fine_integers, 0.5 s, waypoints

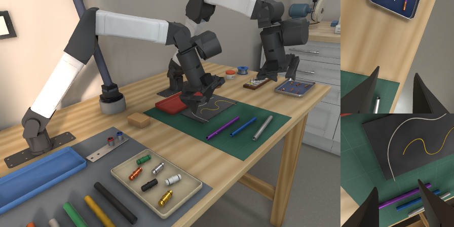R 332 140 60, 25 26 -93, 2 96 27, 63. L 492 403 110, 18 30 -94, 96 14 24, 55. Camera 801 -412 417, -66 59 -47, 69 72 -7
33167,13970,5973,812,28640,3897,6300,49162,40263,11035,-19485,-23397,-5438,5508

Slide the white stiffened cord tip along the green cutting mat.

34960,14308,4554,483,28723,3857,1788,49160,40264,11035,-19487,-23423,-5435,5509
